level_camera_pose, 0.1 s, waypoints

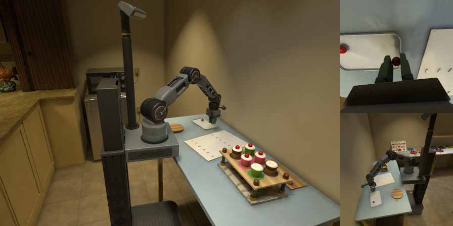R 329 605 1357, 1 100 1, 61 0 -79, 19. Base. Camera 1522, 0 37 93, 100 -1 0
R582651589501600501561500421019 B500500500

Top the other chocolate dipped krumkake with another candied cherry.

R586636571500600501551500414017
